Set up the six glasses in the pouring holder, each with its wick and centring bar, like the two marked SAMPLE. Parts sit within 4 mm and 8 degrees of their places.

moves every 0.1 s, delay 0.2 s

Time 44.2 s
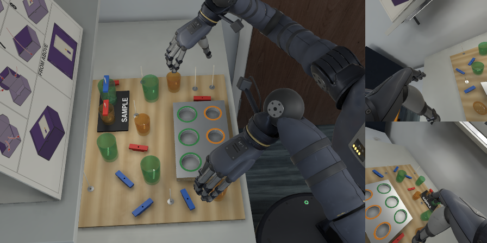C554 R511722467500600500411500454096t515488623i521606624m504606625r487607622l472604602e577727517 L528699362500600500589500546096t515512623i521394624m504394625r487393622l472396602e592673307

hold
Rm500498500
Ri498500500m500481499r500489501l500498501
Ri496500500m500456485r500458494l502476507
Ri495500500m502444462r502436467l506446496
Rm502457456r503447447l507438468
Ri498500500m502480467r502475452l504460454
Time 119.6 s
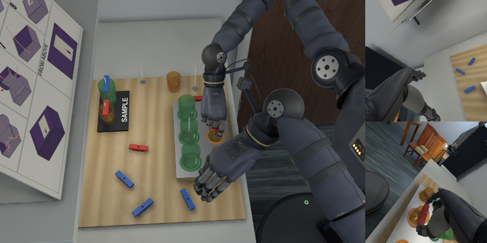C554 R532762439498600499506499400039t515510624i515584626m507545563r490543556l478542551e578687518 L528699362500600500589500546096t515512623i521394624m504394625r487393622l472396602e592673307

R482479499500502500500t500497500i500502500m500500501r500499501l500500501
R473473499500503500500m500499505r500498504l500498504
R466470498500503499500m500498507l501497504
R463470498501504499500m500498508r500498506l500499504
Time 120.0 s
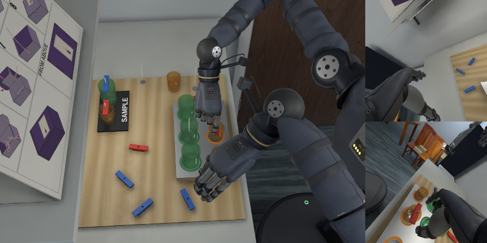C554 R525754439498600499503499400043t515507624i515586626m507545565r490542557l478541552e576690518 L528699362500600500589500546096t515512623i521394624m504394625r487393622l472396602e592673307

R464473498501504500500m500500506r500500504l500500502
R469478499500504500500r500500503l500500502
R478488499m500501502r500500502
R487496499500501500500r500500502l500500502
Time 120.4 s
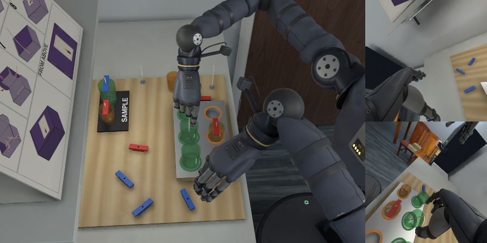C554 R509742438499600500498499400043t515507624i515587626m507543573r490541563l478540556e566702514 L528700362500600500589500546096t515512623i521394624m504394625r487393622l472396602e592673307

R494500500r500500502
Rr500500502l501500502
R500500500
hold
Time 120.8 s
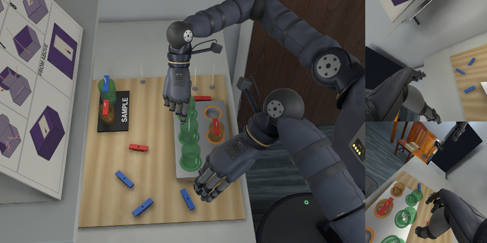C554 R506741438499600499497499400044t515507624i515587626m507544574r490541565l478540558e563706512 L528699362500600500589500546096t515512623i521394624m504394625r487393622l472396602e592673307

Rl500500501 B500500499
B501500491
B503500476
L500500501 B506500458
R500501502 L499500503 B508500445
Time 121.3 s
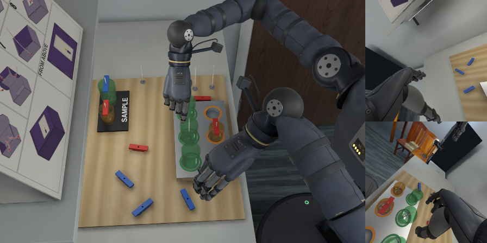C554 R507741441499600500494500400044t515507624i515587626m507544574r490541566l479539559e565706515 L526699364500600500590500544096t515512623i521394624m504394625r487393622l472396602e589673309

R500501503500501500500 B509499436
B509499432
B509499434
B508499441
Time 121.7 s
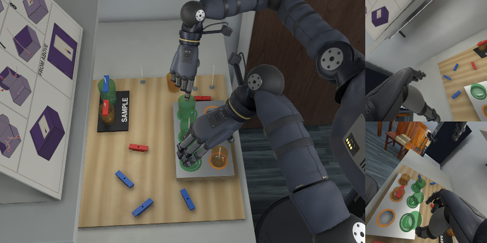C554 R513741466499600500475500403044t515507624i515587626m507544574r490541566l479539559e585706527 L518700387500600500596500526096t515512623i521394624m504394625r487393622l472396602e569673320

B506500451
B504500465
R500499498 B502500482
hold
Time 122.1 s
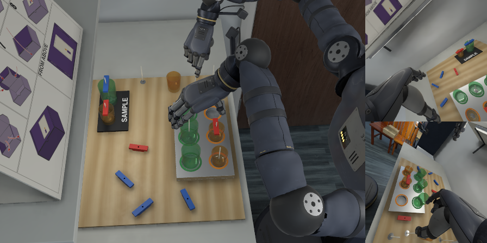C554 R522741485499600500460500408044t515507624i515587626m507544574r490541566l479539559e602706534 L515700406500600500599500512096t515512623i521394624m504394625r487393622l472396602e556673332

R499499497 L500500497
L500500497
R500500500
hold
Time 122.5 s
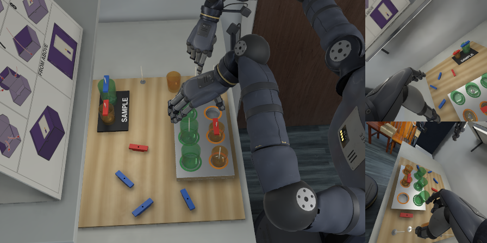C554 R522741485499600500460500409044t515507624i515587626m507544574r490541566l479539559e602706534 L515699406500600500599500511096t515512623i521394624m504394625r487393622l472396602e555673332

R501500501500499500500
hold
hold
hold
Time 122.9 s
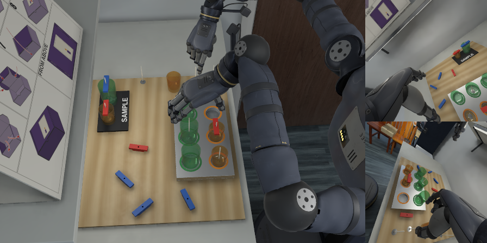C554 R522741486499600500460500408044t515507624i515587626m507544574r490541566l479539559e602706534 L515699407500600500599500511096t515512623i521394624m504394625r487393622l472396602e555673332

R499500500i500501500
R495504502
R488508504500501500500
R479514506500503500500
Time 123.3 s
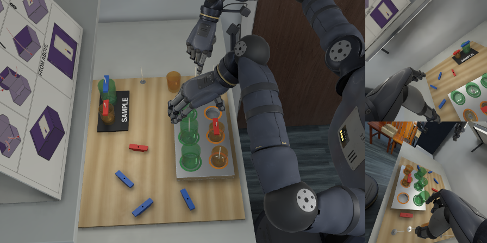C554 R521742486499600500460500408044t515507624i515587626m507544574r490541566l479539559e602707534 L515699407500600500599500511096t515512623i521394624m504394625r487393622l472396602e555673332

R471519509500504500500
R467523511500504500500
R465525512500504500500
R467525511500503500500
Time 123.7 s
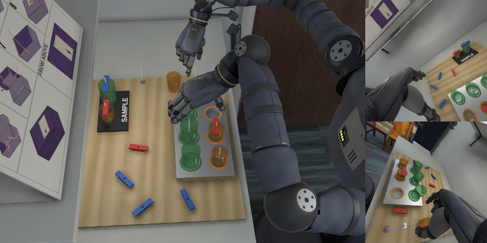C554 R510750490500600500456499410044t515507624i515587626m507544574r490541566l479539559e593716531 L515699407500600500599500511096t515512623i521394624m504394625r487393622l472396602e555673332

R472523509501503500500
R482518506
R490513503
R496507502500501500500
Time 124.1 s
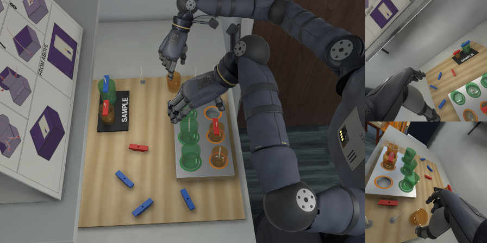C554 R498760493500600500452500412044t515507624i515587626m507544574r490541566l479539559e584724525 L515700407500600500599500511096t515512623i521394624m504394625r487393622l472396602e555673332

hold
hold
hold
hold
R500504499t500504500i500498500
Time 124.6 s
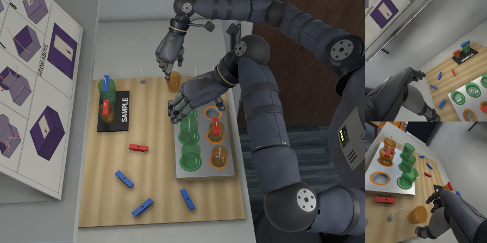C554 R497761494500600500452500413044t515507624i515587626m507544574r490541566l479539559e583725525 L515699407500600500599500511096t515512623i521394624m504394625r487393622l472396602e555673332

R500509499500500501500t500505500i500497500
R500514499
R500515499t500504500i500497500
R500514499t500504500i500497500
R500510499i500497500
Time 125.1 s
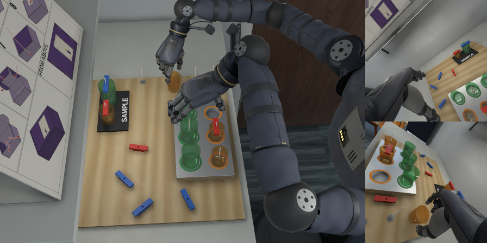C554 R497766494499600500452500413038t515511624i515585626m507544574r490541566l479539559e584726525 L515699407500600500599500511096t515512623i521394624m504394625r487393622l472396602e555673332

R500505499t500503500i500497500
Rt500503500i500496500
Rt500503500i500495500
Rt500504500i500495500
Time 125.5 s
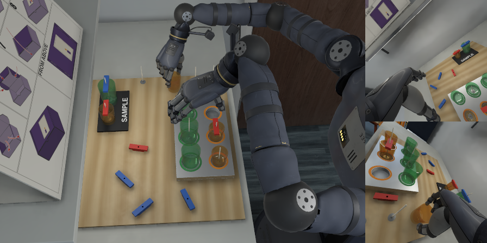C554 R497770493500600500451500413033t515515624i515581626m507544574r490541566l479539559e584727524 L515700407500600500599500511096t515512623i521394624m504394625r487393622l472396602e555673332

Rt500504500i500494500
Rt500499500i500497500
Rt500503500i500495499
Rt501508499i501491498m500500498r500500498l500500498
Rt501513498i501488498m500500497r500500497l501500497
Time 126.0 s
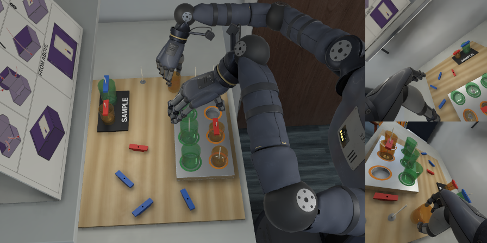C554 R497769493500600500452500413029t515516625i515576626m507544574r490541566l479539559e584727524 L515699407500600500599500511096t515512623i521394624m504394625r487393622l472396602e555673332

R500498500i501490498m500500497
R501491499t501513498i501489498m500500497r500500497l501501498
R502482498i501488498m500500497r500500497l500500498
R508471493m500500497l500500498
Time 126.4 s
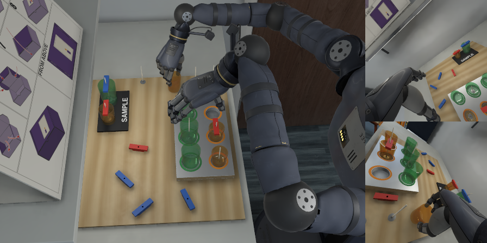C554 R497769493500600500452500413027t515518624i515575625m507544571r490541563l479539557e584727525 L515700407500600500599500511096t515512623i521394624m504394625r487393622l472396602e555673332

R514462486m500500497r500500497l500500498
R522461479
R527466473m500500497r500501497l500501498e516481511
R531471469
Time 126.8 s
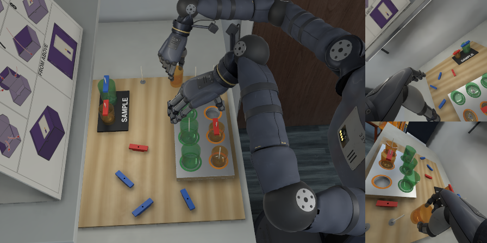C554 R501756489499600500451500413026t515518624i515575625m507544567r491540560l479540554e587722528 L515700407500600500599500511096t515512623i521394624m504394625r487393622l472396602e555673332

R533475467m500500497l500501498
R535482466m500501498r499501498
R535489466
R532502468
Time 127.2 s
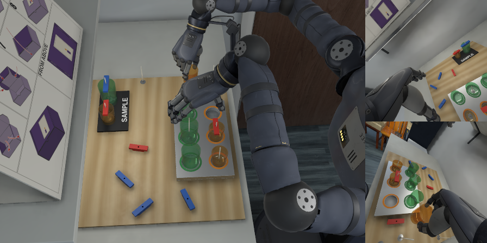C554 R515744476499600500451500413027t515518624i515575625m507544564r491541557l478541552e594714532 L515700407500600500599500511096t515512623i521394624m504394625r487393622l472396602e555673332

R528517472
R519531481
R511537489
R505532495
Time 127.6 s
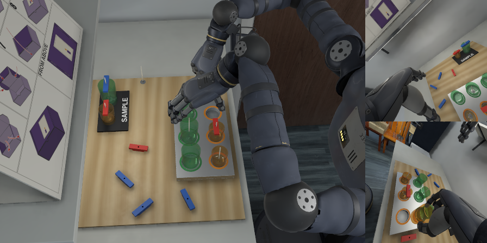C554 R528747463499600500451500413027t515518624i515575625m507545563r490542556l478541551e600710534 L515699406500600500599500511096t515512623i521394624m504394625r487393622l472396602e555673332

R501522499
R500510500
hold
hold
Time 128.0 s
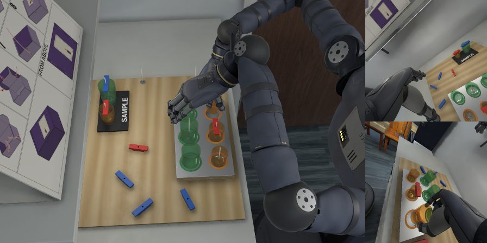C554 R530760461500600500451500413027t515518624i515575625m507545563r490542556l478541551e601711534 L515700407500600500599500511096t515512623i521394624m504394625r487393622l472396602e555673332

R500500500
R500501500
R501506500501500499500
R501511501502500498500
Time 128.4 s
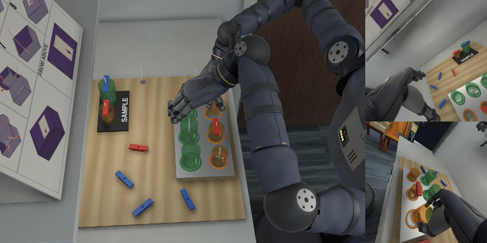C554 R530760461500600500451500413027t515518624i515575625m507545563r490542556l478541551e601711534 L515699407500600500599500511096t515512623i521394624m504394625r487393622l472396602e555673332

R500514501
R500514500
R500512500
R500508500
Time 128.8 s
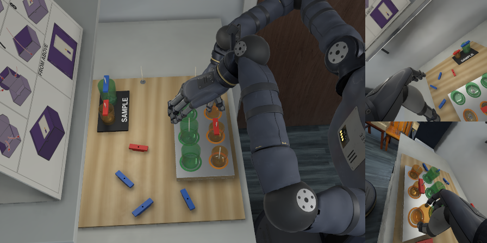C554 R530765461502600502452502413027t515518624i515575625m507545563r490542556l478541551e600713533 L515700407500600500599500511096t515512623i521394624m504394625r487393622l472396602e555673332

hold
R501501499
hold
hold
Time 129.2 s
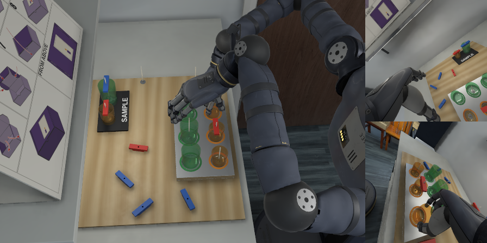C554 R530768461501600502451502413027t515518624i515575625m507545563r490542556l478541551e600713533 L515699407500600500599500511096t515512623i521394624m504394625r487393622l472396602e555673332

R500500500t499509499i501491499r500501500
Rt500503500i501497500
R500499500t500499500i500501500r500499500
R500498500t501498500i500502500r500499500
R500493501t501497500i500503500
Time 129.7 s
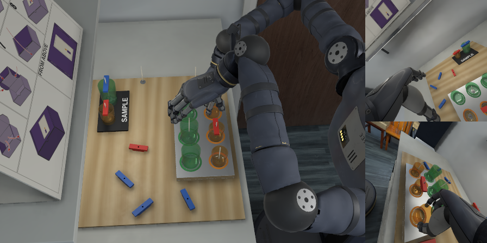C554 R530768461501600502451502413028t514517625i515575625m507545563r490543556l478541551e600713533 L515699407500600500599500511096t515512623i521394624m504394625r487393622l472396602e555673332

R499485503t500496500i500504500
R495475511t500494500i500506500m500499505r500499504l500499502
R491469520t500496500i500505500m500498507l500498506
R488469529499500500500m500498508r500499507
